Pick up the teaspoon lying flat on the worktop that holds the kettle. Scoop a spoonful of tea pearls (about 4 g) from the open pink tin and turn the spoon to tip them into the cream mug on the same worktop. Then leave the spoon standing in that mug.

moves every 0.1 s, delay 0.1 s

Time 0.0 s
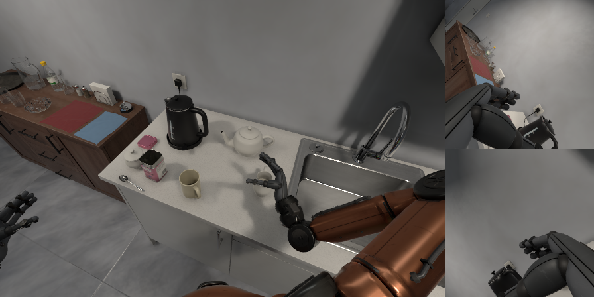C547 R522625352412483545547485587081t513490603i518589604m503590605r489590602e601585302 L390612312568483572570485430080t513510603i518411604m503411605r489410602e392548237

hold
Rm500499500
Ri498500500m500484499r500491501
Ri496500500m500463488r500464495
Ri496500500m501454468r502447472
Ri497500500m502466463r502458456
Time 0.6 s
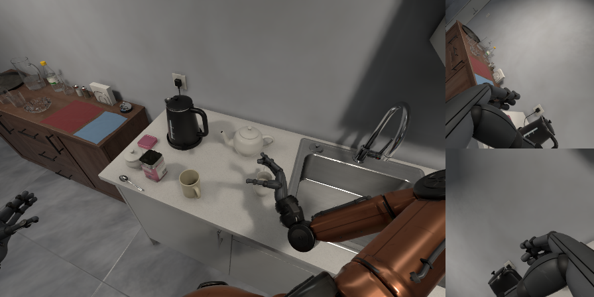C547 R522625352412483544547485587072t513490603i515589604m503561598r489564601e601585302 L390612312568483572570485430080t513510603i518411604m503411605r489410602e392548237

Rr502482465
Rr501497483
Rm500499494r500499494
Rm500500496r500500495
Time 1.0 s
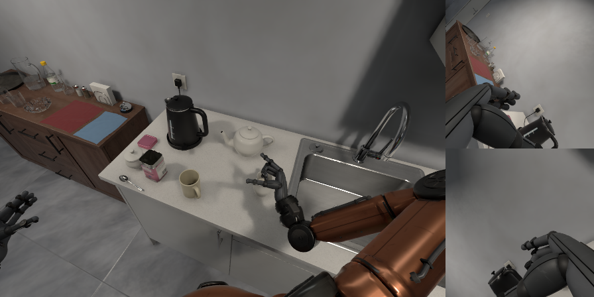C547 R522625352412483545547485587060t513489603i513589604m505536566r492533560e601585302 L390612312568483572570485430080t513510603i518411604m503411605r489410602e392548237

Lt500501500i500498500
Lt500507497i500492496m500495498r500498499
Lt500513493i500486492m500490494r500492496
Lt499517489i500481487m500483488r500488493
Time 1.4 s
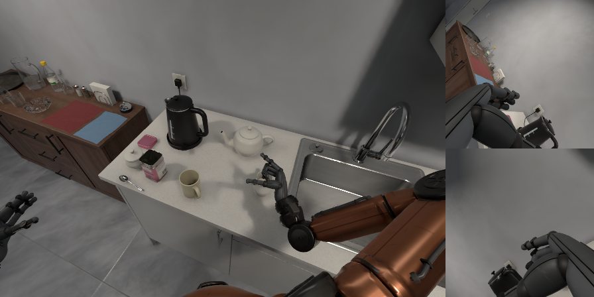C547 R522625352412483544547485587061t513489603i513589604m505537563r491534556e601585302 L390612312568483572570485430080t513514602i518408603m503408604r489409601e392548237

Lt500514489i500485490m500487491r500483488
Li500491492m500491493
Li500496495m500494495r500492493
Lt500502498m500496497
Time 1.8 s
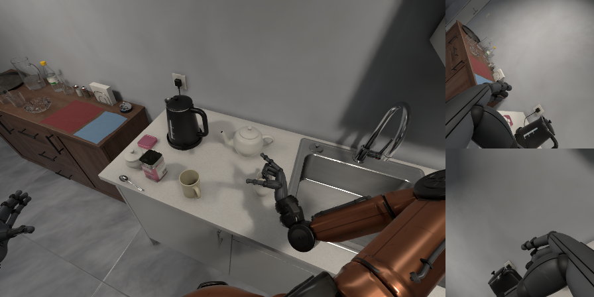C547 R522625352412483544547485587061t513489603i513589604m505537563r491534555e602585302 L390612312568483572570485430080t512530590i518391592m503392593r489391590e392548237

Lt500500499i500501500m500500501r500501500
L501501502499499501500t500493506i500512509m500512509r500512509
L503503505498499501500t500489509
L507508512496497503500t500490508i500510507m500506504r500509507
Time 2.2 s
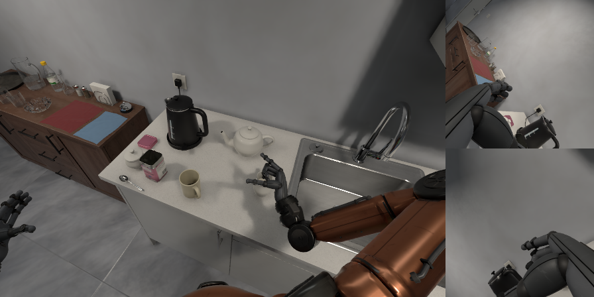C547 R522625352412483545547485587061t513489603i513589604m505537563r491534555e602585302 L390612312567485572571485431080t513527593i518396595m503396597r489396593e392548238

L511513520494495505500t500493505m500504503
L515517527492493507500t500497502m500501501
L518521533489492508500t500494502i500508503m500507502
L521524538488491509500t500503499i500501501m500501501
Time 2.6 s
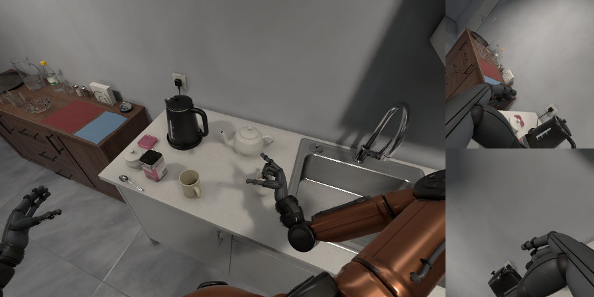C547 R522625352412483545547485587061t513489603i513589604m505537563r491534555e602585302 L395619322562497578577485438080t512518599i518403600m503402600r489402598e393548242

L522525540487490510500t500497501i500500501m500501501
L522526540487489510500t500485504i500507502m500505501
L522525539487490510500t500500499i500499499m500499499
L522525540487490510500t500505498m500498499
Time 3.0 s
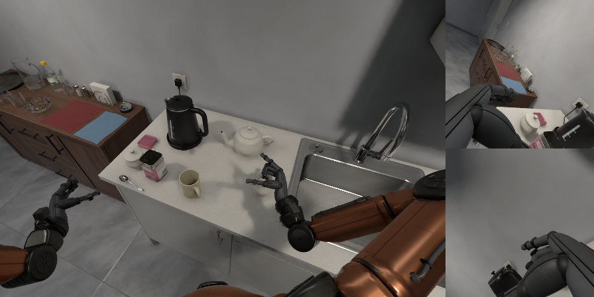C547 R522625352412483545547485587061t513489603i513589604m505537563r491534555e602585302 L403630339549520585587487453080t512510602i518410602m503407602r489402598e397550255

L522526540487489510500i500494498
L522526540487489510500m500499500
L521525539487490510500
L519522535489491509500
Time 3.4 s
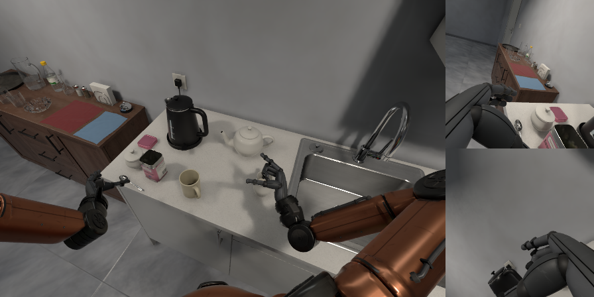C547 R522625352412483545547485587061t513489603i513589604m505537563r491534555e601585302 L412642356532543584594493468080t512518600i518403600m503403601r489402598e407555274

L517519529491492507500
L511514521493494505500e529508523
L507508514495496504500e521505515
L504504507
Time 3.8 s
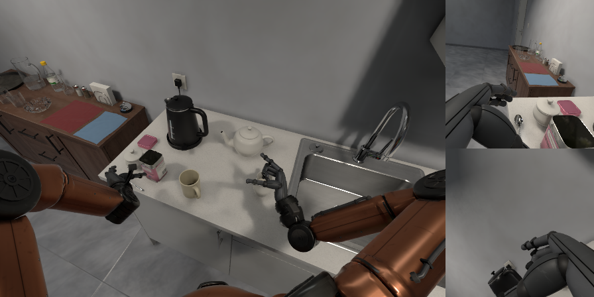C547 R522625352412483545547485587061t513489603i513589604m505537563r491534555e601585302 L418650368519556581597499477080t512518599i518403600m503403601r489402598e421560288

L501501502499499501500
hold
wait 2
L500500500
L500501500
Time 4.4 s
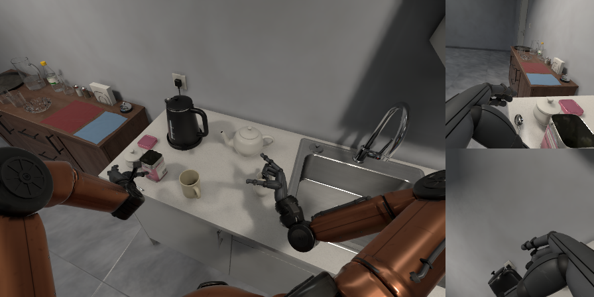C547 R522625352412483545547485587061t513489603i513589604m505537563r491534555e601585302 L418651369517558580598500479080t512518599i518403600m503403601r489402598e423560290

L501507503
L501515508
L502526514
L503533518
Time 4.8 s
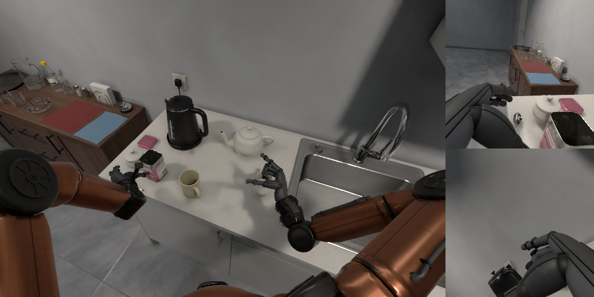C547 R522625352412483545547485587061t513489603i513589604m505537563r491534555e601585302 L419654371517557580598500479080t512518599i518403600m503403601r489402598e424564292

L504532521
L505526523
L506520523
L506516521
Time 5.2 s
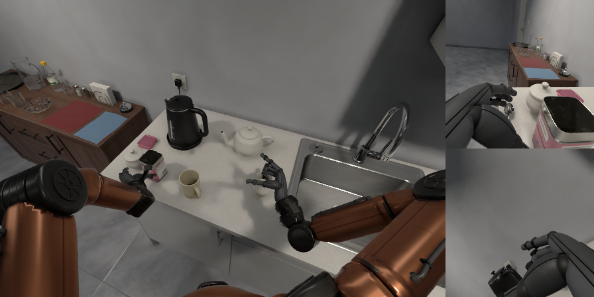C547 R522625352412483545547485587061t513489603i513589604m505537563r491534555e602585302 L420667380517558580598500479080t512518599i518403600m503403601r489402598e426578299

L504514519
L503512517
L503511515
L504510514t500495503i500507504m500507504r500508504
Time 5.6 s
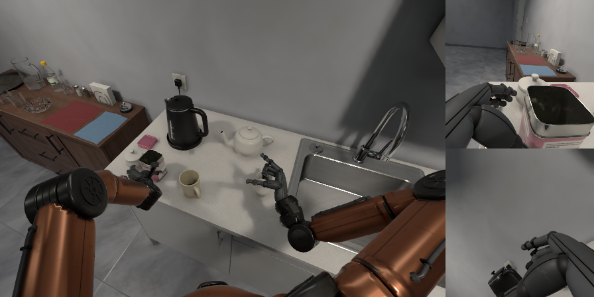C547 R522625352412483545547485587061t513489603i513589604m505537563r491534555e601585302 L422674388517557580598500479080t512518599i518403600m503403601r489402598e430587302

L503508511t500488505i500512505m500512504r500513504
L502505508t500486504i500514504m500512503r500512503
L501502504t500487502i500511502m500510501r500510501
Lt500493501i500513501m500513501r500513500
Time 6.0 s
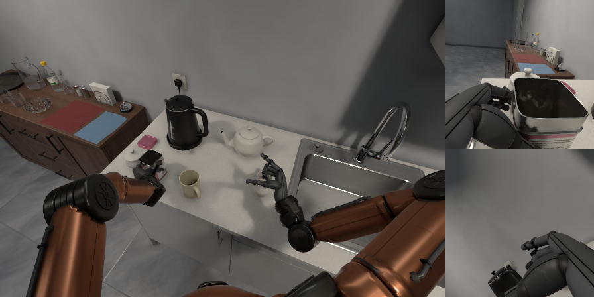C547 R522625352412483545547485587061t513489603i513589604m505537563r491534555e601585302 L423678393517558580598500479080t512508604i518415605m503414605r489414602e432593304

Lt500509497i500502500m500513500r500513500
L500500500t500508498m500501500r500503500
L500500500t501486503i500507501m500499500r500501500
Lt501468504i500519500m500506500r500505500
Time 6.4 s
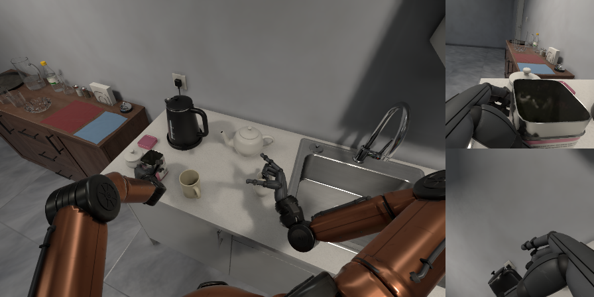C547 R522625352412483545547485587061t513489603i513589604m505537563r491534555e602585302 L423678394517557580598500479076t512512602i518421605m503425605r489425602e433593304

Lt502457500i499525498m500512499
Lr501507500
Lt501456499i499527496m500516498r501507500
L500500500500500499500
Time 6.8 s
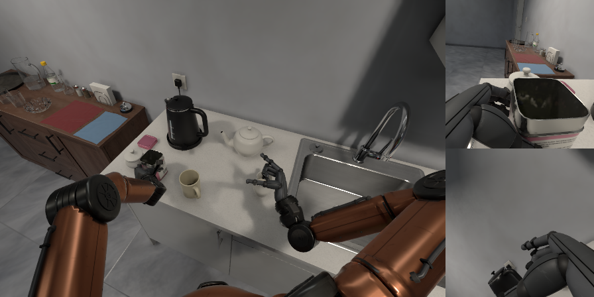C547 R522625352412483545547485587061t513489603i513589604m505537563r491534555e601585302 L423678394517558580598500479068t513505604i517425606m503424606r489425602e433593304

hold
L500500500
R499500500t500506501i500494501 L500499500
R495501501499500499500t500510499i500489497 L500497500
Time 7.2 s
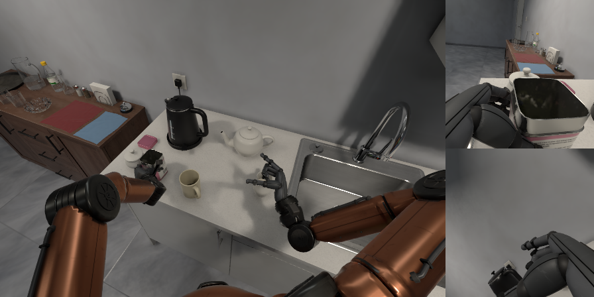C547 R522625352412483545547485587060t513490603i513588604m505537563r491534555e601585302 L423678394518557580598500479068t513505605i517425606m503424606r489425602e433593304

R489503502498500497500t500512494i500485490 L500494500
R480506504496501494500t500513488i500487487 L500487499
R471509506494502492500t500511488i500490490 L499480498
R462513508492502490500t501511492i501490496 L497471496501501500500
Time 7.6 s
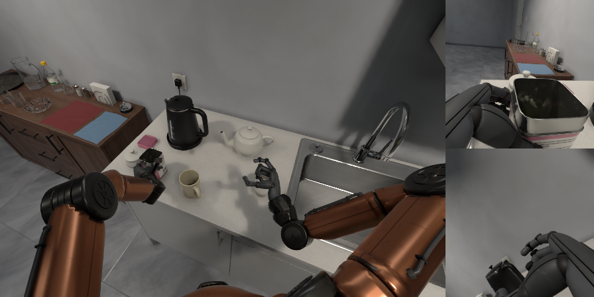C547 R516627353412491546547486587034t513506596i513569594m505537563r491534555e599586306 L423674393518558580598500479068t513505605i517425606m503424606r489425602e432591304

R455515509490502488500t501511496i501491499 L496465493
R451516510489502487500t501508499i501495500 L493461491
R451516510489502486500t500503500i500496500 L490461490
R450516511490503486500 L483463490
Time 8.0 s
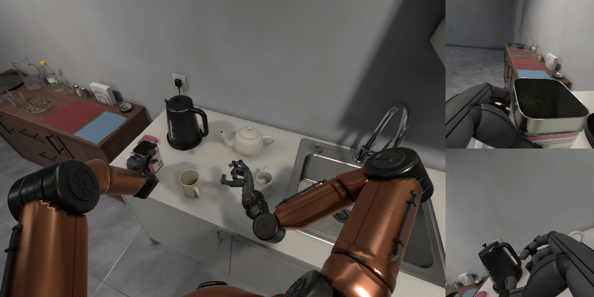C547 R496635357413513548547490588018t514518590i514560591m505537563r491534555e588590320 L421660390518557580598500478068t513505605i517425606m503424606r489425602e430578300

R450517511490503486500i500498500 L476468489t500457498m501515497r501507500
R450517511489503486500t500503500 L467475489
R450516510488502486500t500502500 L461478489
R450516510489502487500t500505498i501494498m500500499r500500499 L457482489
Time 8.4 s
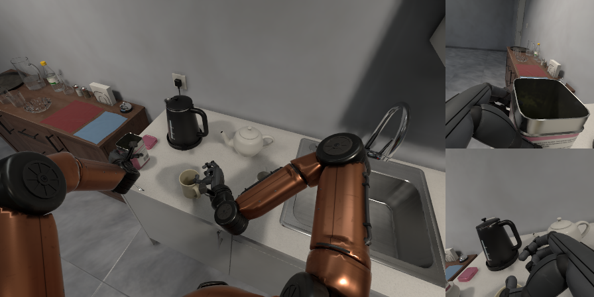C547 R475643362420537547549493587016t514519591i514558592m505537563r491534555e566593333 L410647386518557580598500478068t512505605i517425606m503424606r489426602e424566293

R450516510489503487500t500501500i500499500m501500500r500501500 L455483489
R451516510489503486500t501505498i501495498m500500499r500500499e446505510 L454484490
R450516511489502486500t500500501i499503501m500500501r500500501 L453483490
R451517511489502487500 L454484489
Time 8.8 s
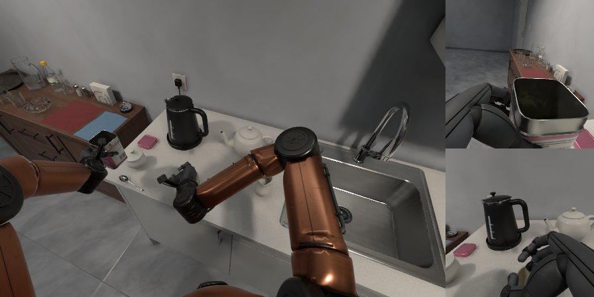C547 R454651366432560542551496586010t514523590i515554590m505536562r491534555e543594340 L391641382519557580598499478068t512505605i517425606m503424606r489426602e414562286

R451516510489502487500t500498501 L456484490
R452516510490502487500i500501500e445510494 L463486491
R454515510490502487500e446513490 L470488493
R462513508491502489500 L479492495
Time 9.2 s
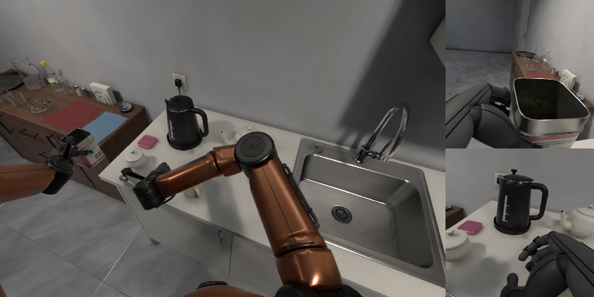C547 R433660371447578534553499585013t514522591i514558592m505536563r491534556e519598339 L373636378519557580598499478068t512505605i517425606m503424606r489426602e406562279

R470510506493502492500 L487495496500500501500
R479505505496501495500 L495496498
R488503503498501497500
R495501502
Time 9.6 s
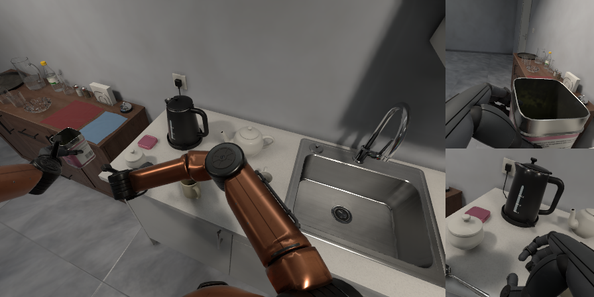C547 R421664373457586527554500584013t514522591i514557591m505536563r491534556e502601333 L368634377518557580598500478068t512505605i517425606m503424606r489426602e403561276

R499500501500500499500
hold
hold
R501499499
Lt500458499i500528496
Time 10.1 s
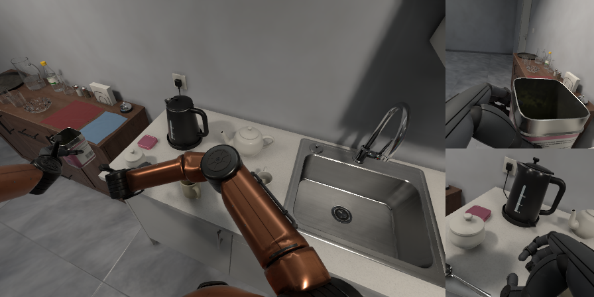C547 R421664373458587527555500584013t514522591i514557591m505536563r491534556e499602332 L368634377518557580598500478068t512505605i517425606m503424606r489426602e403561276

L501498499
hold
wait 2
R498504500
R496511502
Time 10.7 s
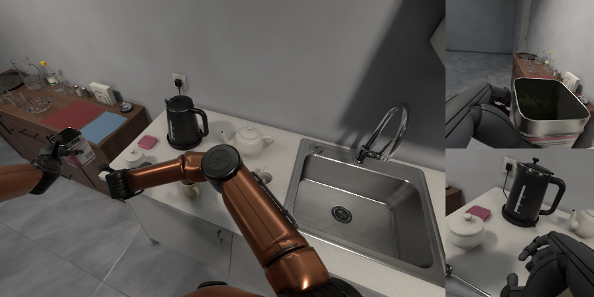C547 R421664373458587527555500584013t514522591i514557591m505536563r491534556e499602332 L368634377518557580598500478068t512505605i518425606m503424606r489426602e403561276

R494520503
R492527505500499501500
R490532505
R489533506501499500500
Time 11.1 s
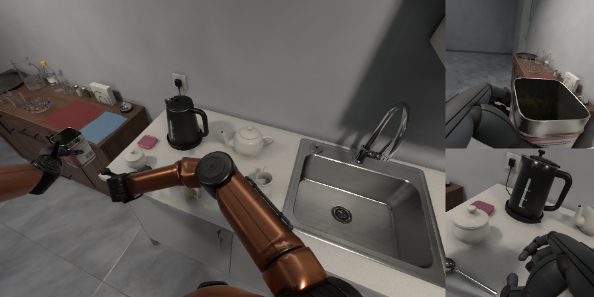C547 R418672375458587527554500584013t514522591i514557591m505536563r491534556e496607330 L368634377518557580598500478068t512505605i518425606m503424606r489426602e403561276

R489533505501499500500
R490529505 Lt502458499
R491523505
R493517504500499500500
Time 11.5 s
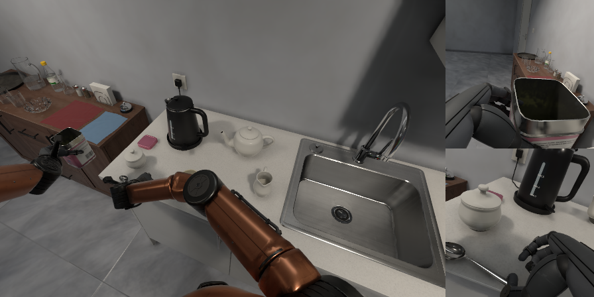C547 R413686377458587527553500585013t514522591i514557591m505536563r491534556e488617323 L368634377518557580598500478068t512505605i518425606m503424606r489426602e404561276

R495511503
R497506501
R499502500
hold
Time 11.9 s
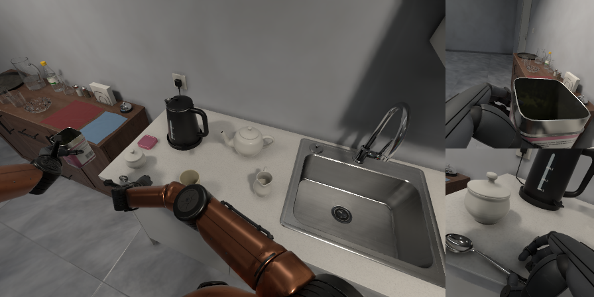C547 R411692379458587526552500585013t514522591i514557591m505536563r491534556e483622317 L368634377518557580598500478068t512505605i518425606m503424606r489426602e403561276

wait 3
Lt502459500
R500498500
hold
hold
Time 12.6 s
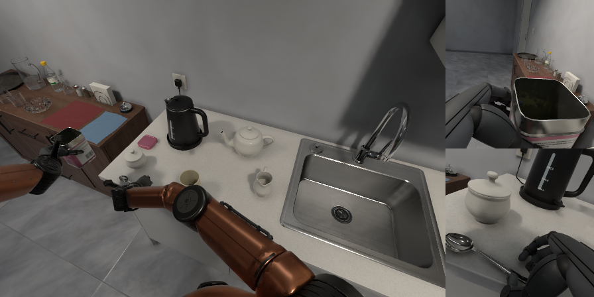C547 R410692379457587526552500585013t514522591i514557591m505536563r491534556e483622317 L368634377518557580598500478068t512506605i518425606m503424606r489426602e403561276

hold
R501501499
R501503499
R500505500
R500504500
R500504499
